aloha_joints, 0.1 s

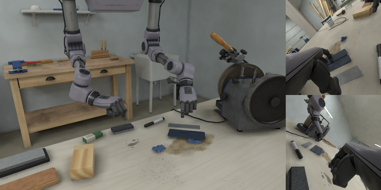R joints -20 -2 99 70 -51 -88, 342 -71 90, 32 42 -85, 52 67 53, 0, tips 21 44 80, 20 47 125, 5 44 74, -11 40 66, -27 38 60. L joints -18 -1 100 19 -47 -33, 354 216 59, 3 -1 -100, -91 41 -3, 28, tips 16 -18 109, 24 -77 110, 5 -44 74, -11 -40 67, -27 -38 60. Torso joints 720. Base. Camera 1135 -275 468, -89 33 -32, 35 94 -2
[-0.319, -0.022, 1.744, 0.336, -0.822, -0.585, 0.29, 0.016, -0.018, 0.109, 0.024, -0.077, 0.110, 0.005, -0.044, 0.074, -0.011, -0.040, 0.067, -0.027, -0.038, 0.060, -0.347, -0.032, 1.722, 1.223, -0.895, -1.528, 0.00, 0.021, 0.044, 0.080, 0.020, 0.047, 0.125, 0.005, 0.044, 0.074, -0.011, 0.040, 0.066, -0.027, 0.038, 0.060, 0.720, 0.000, 0.000, 0.000]

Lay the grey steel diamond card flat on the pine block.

[-0.309, -0.010, 1.714, 0.347, -0.814, -0.596, 0.24, 0.016, -0.023, 0.108, 0.024, -0.074, 0.110, 0.005, -0.044, 0.073, -0.011, -0.040, 0.065, -0.027, -0.038, 0.059, -0.347, -0.032, 1.722, 1.223, -0.895, -1.528, 0.00, 0.021, 0.045, 0.080, 0.021, 0.048, 0.125, 0.005, 0.044, 0.074, -0.012, 0.040, 0.067, -0.027, 0.038, 0.060, 0.720, 0.000, 0.000, 0.000]
